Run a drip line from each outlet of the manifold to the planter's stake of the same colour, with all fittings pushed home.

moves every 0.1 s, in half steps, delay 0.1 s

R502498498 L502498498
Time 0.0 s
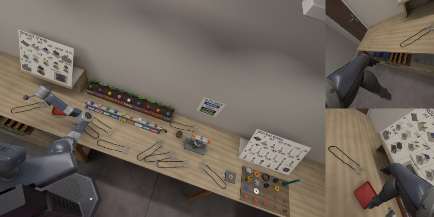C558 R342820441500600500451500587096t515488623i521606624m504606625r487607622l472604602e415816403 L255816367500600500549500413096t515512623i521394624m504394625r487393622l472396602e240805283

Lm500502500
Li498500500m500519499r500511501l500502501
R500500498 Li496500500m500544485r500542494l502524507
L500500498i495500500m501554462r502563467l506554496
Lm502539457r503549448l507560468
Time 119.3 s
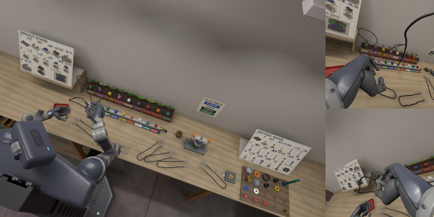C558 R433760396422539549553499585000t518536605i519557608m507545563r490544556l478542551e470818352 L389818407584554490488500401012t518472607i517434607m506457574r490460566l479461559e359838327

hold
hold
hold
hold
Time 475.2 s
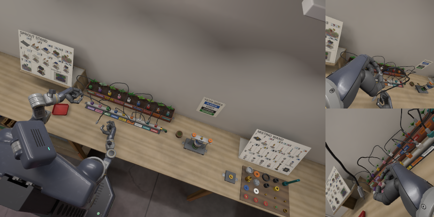C558 R447831404425498566566502575014t517527606i517567608m506544574r490540566l479539560e441832278 L422759408584554496497497400001t518466606i519444609m506455563r490457556l478459551e351804396

R495492495488488500500t500497500
R489488494484484501500
R487488494479482502500
R485486491475482504500
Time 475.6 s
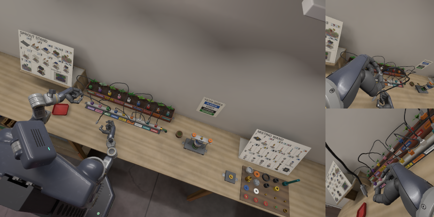C558 R444830403418505557558512581018t517524606i517570608m506544574r490540566l479539560e444833279 L422759408584554496497497400001t518466606i519444609m506455563r490457556l478459551e351804396

R486484489471482503500
R484484489467482502500
R486484489465484500500
R485482491465484500500
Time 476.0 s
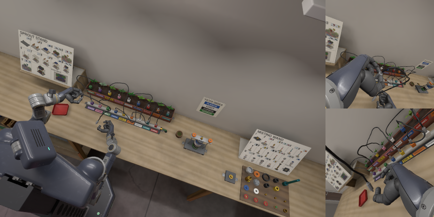C558 R441827401412515545548530583018t517524606i517570608m506544574r490540566l479539560e447835284 L422759408584554496497497400001t518466606i519444609m506455563r490457556l478459551e351804396

R482482497467488500500
R482482501472490499500
R481486503480494498500
R485490503488496498500
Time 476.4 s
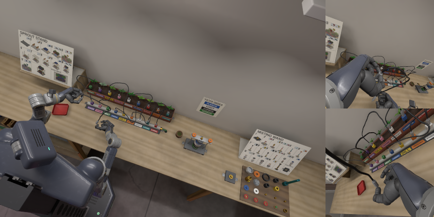C558 R437824401409525533541549577018t517524606i517570608m506544574r490540566l479539560e455838296 L422759408584554496497497400001t518466606i519444609m506455563r490457556l478459551e351804396

R492494501
hold
R498498498500500500500
hold
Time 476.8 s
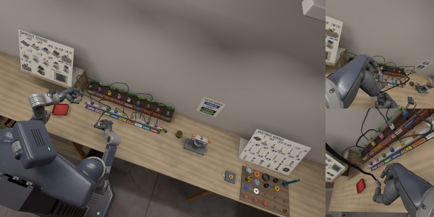C558 R436823401409526531541551576018t517524606i517570608m506544574r490540566l479539560e457838298 L422759408584554496497497400001t518466606i519444609m506455563r490457556l478459551e351804396

hold
R491498503t500504500i500496500
R485498505498500502500i501495500
R489498504t501504500i501495500
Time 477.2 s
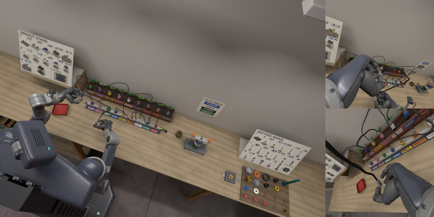C558 R434823402409526531540552576014t517527606i517567608m506544574r490540566l479539560e457838299 L422759408584554496497497400001t518466606i519444609m506455563r490457556l478459551e351804396

R498498502500500500500i501495500 Lt502484492i504518486
Rt500502500i500495500
Rt500502500i501495500
Rt500503500i501495500
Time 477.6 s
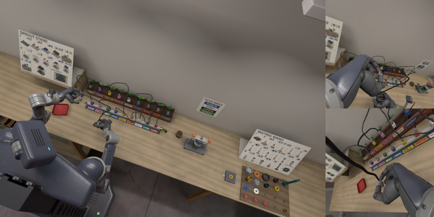C558 R433823402409526531540552576009t518529606i518562608m506544574r490540566l479539560e458838300 L422759408584554496497497400001t518466606i519444608m506455563r490457556l478459551e351804396

Rt500503500i501495500
Rt500503500i500495500
Rt500499500i500499499
Rt501506497i501494496m500500499r500500499l500501498
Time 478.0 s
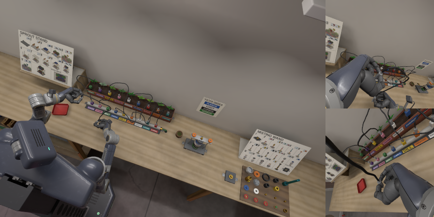C558 R434823402409526531540552576004t517531607i519557609m506544574r490540566l479539560e457838300 L422759408584554496497497400001t518466606i519444608m506455563r490457556l478459551e351804396

Rt501513493i502488492m500500497r500500497l501500497
Rt502517491i503485490l501500497
Rm500500497r500500497l501500497
Rt502516492i504483490m500500497r500500497
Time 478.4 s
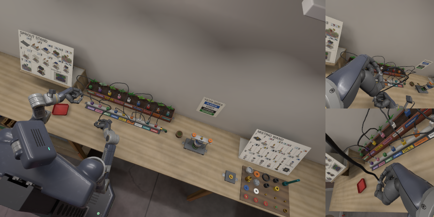C558 R434823402409526531540552576001t518534605i519557607m506544571r490540563l479539556e457838300 L422759408584554496497497400001t518466606i519444608m506455563r490457556l478459551e351804396

Rm500500497l500500498
Rm500500497r500500497l500500498
hold
R500502500i504483489m500500497r499500497l500501498 L499504504
R501504504500502498500 L499512516501498494500
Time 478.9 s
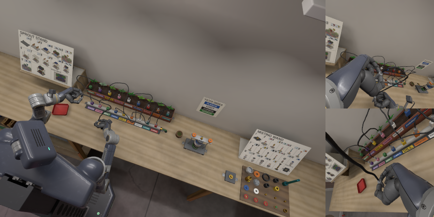C558 R434823402409526531540552576001t518534606i518557608m507544567r491540559l479539554e457838300 L422759408584554496497497400001t518466606i519444608m506455563r490457556l478459551e351804396

R502508513501506494500m500500497r500501498l500501498 L500526535500494488500
R504512521502508490500 L502544557501488482500
R507518528504512489500 L505558574502484478500
R508524534505516485500m500501499r499501499l500501499 L512566583504482478500
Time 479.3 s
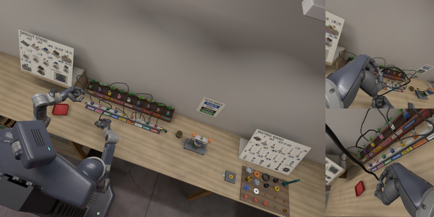C558 R434825405411529535545549574001t518534606i518557608m507544564r490541557l479541552e458838301 L423765417589546500501497400001t518466606i519444608m506455563r490457556l478459551e350814387

R509526538505518483500 L515568588505478481500
R509522540507520483500 L515568590507476483500e508542434
R509518542507520483500r500502499 L510566593507474485500e509528451
R508514544509520483500 L501562598506470489500e514518466
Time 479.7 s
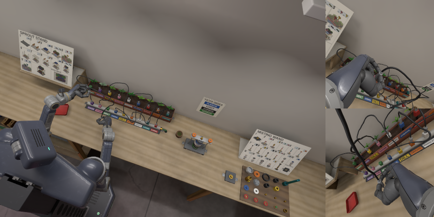C558 R437831416422539549562539568001t518534606i518557608m507545563r490542556l478541551e459838303 L426781440593532517518500402001t518466606i519444608m506455563r490457556l478459551e352829368

R508512546509518485500 L493560598506468491500e516510480
R508510548509518485500 L483556597505468493500
R505508550509518485500 L476550591505468497500
R505506550509516485500 L469544586502466498500
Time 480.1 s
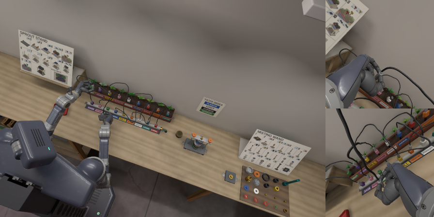C558 R439834427434544561575526561001t518534606i518557608m507545563r490543555l478542551e461837309 L424794462588525539540502408001t518466606i519444608m506455563r490457556l478459551e355830365

R505506550509516485500 L464540579500464498500
R505508550511518484500 L459536574500464500500
R504510547511516486500 L458534568500464502500
R503510543511516486500 L457534561498462502500
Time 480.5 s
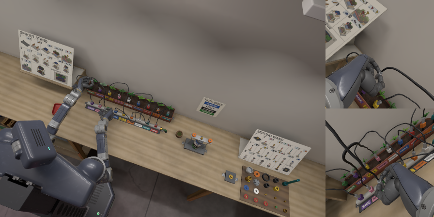C558 R441836439448546572584513553001t518534606i518557608m507545563r490543555l478542551e462836317 L415804481575525561562503422001t518466606i519444608m506455563r490457556l478459551e361829368

R503514541509516485500 L458538552495464503500
R504518537508514487500 L464548542495472503500e515488517
R502522533508512489500 L472562530498482502500
R501528527508510491500 L483574515498490500500
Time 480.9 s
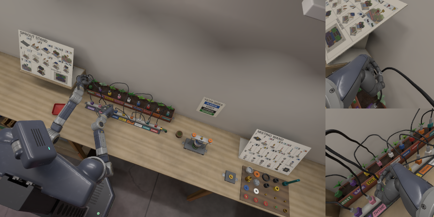C558 R442840449461546580590501544001t518534606i518557608m507545563r490543555l478542551e461834324 L406815492559529575578502438001t518466606i519444608m506455563r490457556l478459551e365827370

R501528518505506493500 L493576505t502482490i504518488
R500526510 L496566499
R501520506502502498500 L498548498
R502512502 L501528496
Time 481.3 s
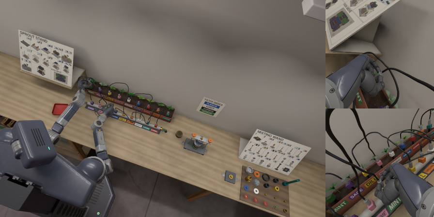C558 R442846453466545582591496541001t518534606i518557608m507545563r490543555l478542551e460833326 L404829494557529577580501440001t517466606i518444609m506455563r490457556l478459551e365828368

R500506500 L500512498
R500502498 L500504498
hold
hold
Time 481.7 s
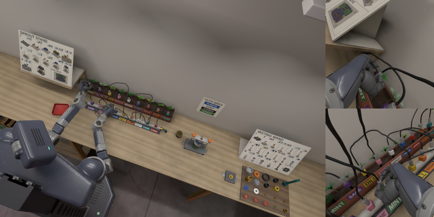C558 R443848454466545583592495540001t518534606i518557608m507545563r490543555l478542551e460833327 L404833494557529577580501440001t517466606i518444609m506455563r490457556l478459551e366829368

hold
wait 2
L498496498
Rt501515492i504483488
L498496498
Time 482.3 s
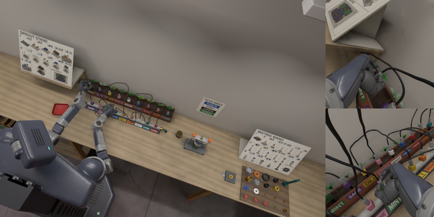C558 R443848454466545583592495540001t518534606i518557608m507545563r490543555l478542551e460833327 L404833494557529577580501440001t517466606i518444609m506455563r490457556l478459551e365829368

hold
hold
hold
hold
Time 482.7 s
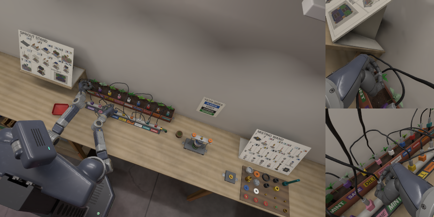C558 R443848454466545583592495540001t517534606i518557608m507545563r490543555l478542551e460833327 L404833494557529577580501440001t517466606i518444609m506455563r490457556l478459551e365829368

hold
hold
hold
hold
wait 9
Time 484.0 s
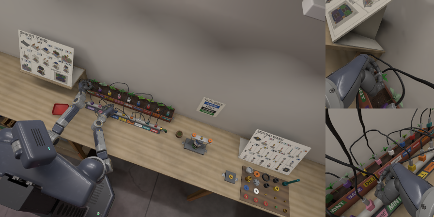C558 R443848454466545583592495540001t517534606i518557608m507545563r490543555l478542551e460833327 L404833494557529577580501440001t517466606i518444609m506455563r490457556l478459551e365829368

hold
hold
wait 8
Rt502517491i505481485 Lt503481489i505521486
Ri505480485 Lt503480488i505521485e517500497
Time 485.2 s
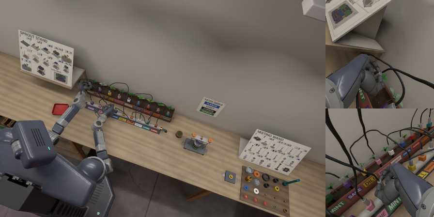C558 R443848454466545583592495540001t517534606i518557608m507545563r490543555l478542551e460833327 L404833494557529577580501440001t517466606i518444609m506455563r490457556l478459551e365829368

Le532500491
Rt502518491 Le536498490
Le536498490
Le536496492
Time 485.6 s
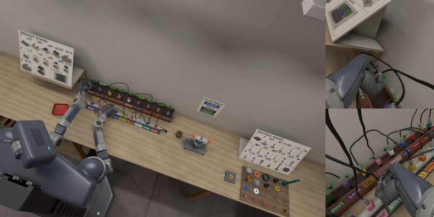C558 R443848454466545583592495540001t517534606i518556608m507545563r490543555l478542551e460833327 L404833494557529577580501440001t516465606i518444609m506455563r490457556l478459551e371829366

Le536494492
Le536492494
Le538492494
Le538490494
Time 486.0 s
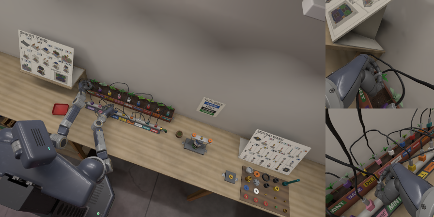C558 R443848454466545583592495540001t517534606i518556608m507545563r490543555l478542551e460833327 L404833494557529577580501440001t516465606i518444609m506455563r490457556l478459551e378828363

Le537486496
Le539484497
Le539484497
Le539482499
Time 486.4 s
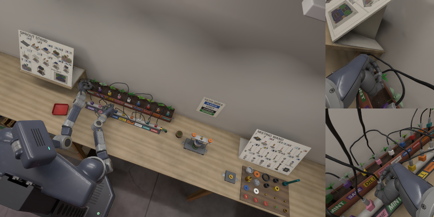C558 R443848454466545583592495540001t517534606i518556608m507545563r490543555l478542551e460833327 L404833494557529577580501440001t516465606i518444609m506455563r490457556l478459551e386825361

Le536480500
Le534478502
Le534478502
Le532478504
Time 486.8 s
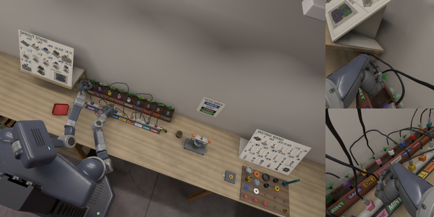C558 R443848454466545583592495540001t517534606i518556608m507545563r490543555l478542551e460833327 L404833494557529577580501440001t516465606i518444609m506455563r490457556l478459551e394822361

hold
Le521480506
R500500498 L498500500503500496500
R500504498499500504500 L498506498511498486500
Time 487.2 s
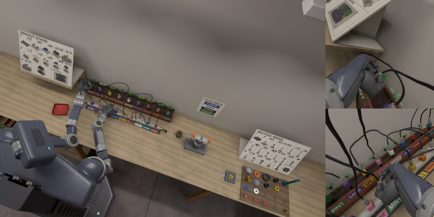C558 R443848454466545583592495540001t517534606i518556608m507545563r490543555l478542551e460833327 L404833494558528577580501440001t516465606i518444609m506455563r490457556l478459551e400817361

R500508498 L496512497514498480500
R500510500500500502500 L500510498508500487500
R500512500 L498512498503500496500
R500514498500500498500 L498516498504500501500
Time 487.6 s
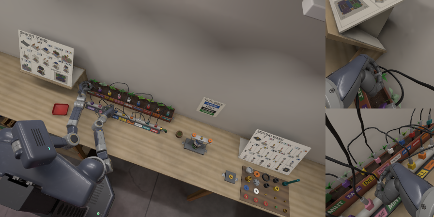C558 R443850454465544583592497540001t517534606i518556608m507545563r490543555l478542551e460833327 L404835494559517579580498440001t516465606i518444609m506455563r490457556l478459551e401817361

R498520498501500496500 L498526498504500503500
R498528498499500494500 L498534498502500502500
R498534498499500494500 L498540498500500502500
R498538498497500493500 L498546498499500504500
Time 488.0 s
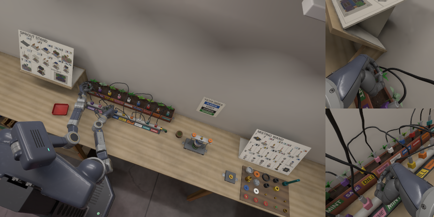C558 R443852454467544583592494540001t518534605i519556608m507545563r490543555l478542551e459833328 L404837494559514579580501440001t519465606i518444609m506455563r490457556l478459551e401815363

R498542498497500495500t501518489i504481487 L500550500499500504500
R498542498 L500548500
hold
hold
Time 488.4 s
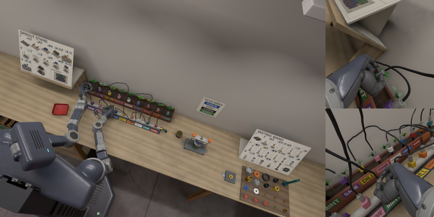C558 R443854454468544584591491540000t521535604i519557607m507545563r490543555l478542551e459833328 L404839494558513580580504441001t521465605i519444609m506455563r490457556l478459551e401814365

hold
hold
L500534498
L500530498492500497500t500477486i506524482
R499528496 L498526498493500493500t500476485i506525481
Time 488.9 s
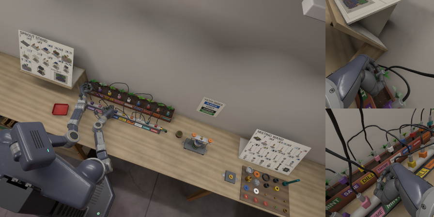C558 R442854454468544584591491540000t521536603i519557608m507545563r490543555l478542551e459833328 L404839494558513580580503441001t521465605i519444609m506455563r490457556l478459551e402814364

L498524500494502489500
L498524500496502489500i506525480
L498530498
L500536498
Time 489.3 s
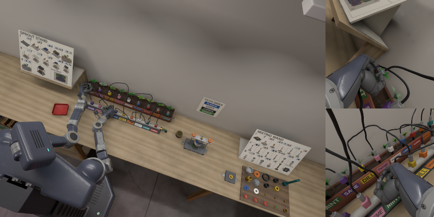C558 R442854454467544583591491540000t521536603i519557608m507545563r490543555l478542551e459833328 L404839494560510580580498440001t522465606i519444609m506455563r490457556l478459551e400815364

L500542498
L502546498
hold
hold
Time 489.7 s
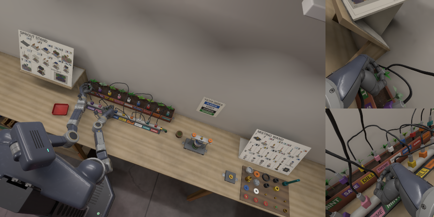C558 R442854454468544584591491540000t521536603i519557608m507545563r490543555l478542551e459833328 L404841494559510580580498440000t524465606i519444609m506455563r490457556l478459551e400815365

hold
R500508498498500500500 L500512498498500500500
R500492498 L500494498500500500500
R500492498 L500492498
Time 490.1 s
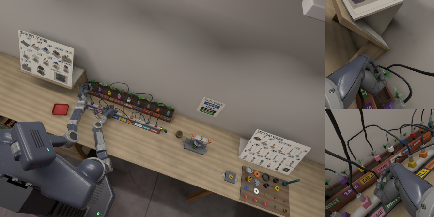C558 R442854454467545583591491541000t520536604i519557608m507545563r490543555l478542551e459833328 L404840494559510580580499441000t523465606i518444609m506455563r490457556l478459551e400815364

R500492498502500500500
L500494498
Rt500513494i503483489
Rt500509496i502487492m500501499l500501500
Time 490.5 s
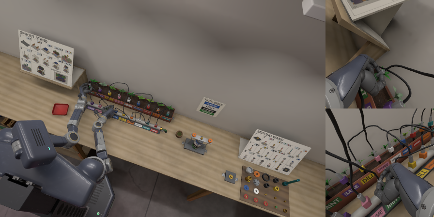C558 R442854454467545583591492540000t519536604i519557608m507545563r490543555l478542551e459833327 L404840494559510580580498440000t522465606i518444609m506455563r490457556l478459551e400816363

Rt501511495i503485491
R500496498t500506497i499492495 Lt499479486i505523483m500500501
R500498498500500500500t500501500i498499499m500499501l500499500 L500498498t498489495i503511491m500501505r500502504l500500502
Rt501499500i500501500 Lt496502500i500496497m500501509r500504506l501502507
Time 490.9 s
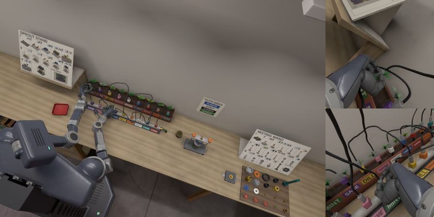C558 R442853454467545583591491540001t518535604i518558609m507546562r490543555l478542550e459833327 L404840494559510580580498440000t521465606i518443609m506455564r490457556l478459551e400816363

Rt501497500i500502499 Lt496507500i499491498m500501508r500501505l500501505
R501502496t501496501i500503499 L496502497t496508500i499491499m500499504r500500503l500501503
R501502494t500493501i500507499m500499503r500499502l501500501 L495504495t498507501m500500502r500500502l500500503
R504500487t499494501i499506499m500500506r500496504l501499503 L494500489t500502501i500498501m500500502r500500502l501500504
